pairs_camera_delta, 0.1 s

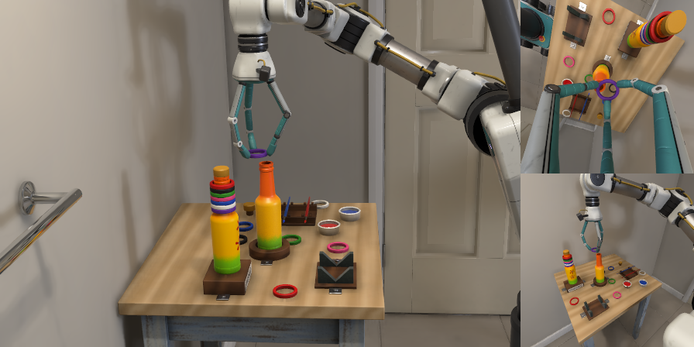R -7 -48 1494, 4 95 30, -97 -4 25, 41, tips 0 -25 199, 24 14 199, -24 14 199. Camera 636, -5 -95 -30

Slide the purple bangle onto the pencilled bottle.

position x=+16 y=+3 z=+7 rotation rx=+0.1 ry=+0.2 rz=-0.6 grip=-15 thumb thumb_x=+0 thumb_y=+11 thumb_z=-3 index index_x=-14 index_y=-8 index_z=-5 middle middle_x=+15 middle_y=-8 middle_z=-5
